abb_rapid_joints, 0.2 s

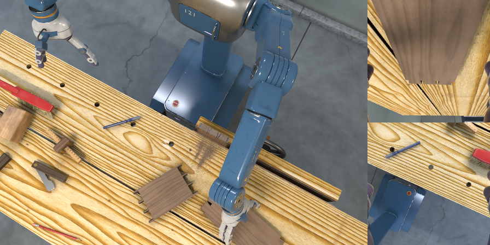R joints 171 4 83 6 -70 61, 563 -215 295, 28 16 -95, 45 -89 -2, 126, tips 0 -75 146, 12 74 147, -12 74 147. L joints 128 13 58 -36 -59 -10, 699 437 65, 15 43 -89, -96 28 -2, 126, tips 0 76 145, 12 -74 147, -12 -74 146. Torso joints 726. Camera 744 257 1040, -24 -13 -96, -49 87 0
T_ROB_R: MoveAbsJ [170.8,4.2,83.3,6.0,-70.5,60.7], vmax, fine, tool0;
T_ROB_R: g_MoveTo 126.1;
T_ROB_R: Set_thumb [0.0,-74.9,145.6];
T_ROB_R: Set_index [11.5,73.6,146.7];
T_ROB_R: Set_middle [-11.5,73.6,146.7];
T_ROB_L: MoveAbsJ [128.3,12.5,58.3,-36.4,-59.3,-10.3], vmax, fine, tool0;
T_ROB_L: g_MoveTo 126.1;
T_ROB_L: Set_thumb [0.0,75.6,145.4];
T_ROB_L: Set_index [11.5,-74.1,146.5];
T_ROB_L: Set_middle [-11.5,-74.0,146.5];
Set_torso [725.5];

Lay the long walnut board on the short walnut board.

T_ROB_R: MoveAbsJ [171.0,4.3,83.4,5.9,-70.5,60.7], vmax, fine, tool0;
T_ROB_L: MoveAbsJ [124.8,13.0,54.7,-36.6,-60.1,-8.4], vmax, fine, tool0;
T_ROB_L: Set_thumb [0.0,75.3,145.1];
T_ROB_L: Set_index [11.5,-74.0,146.7];
T_ROB_L: Set_middle [-11.5,-74.3,146.3];
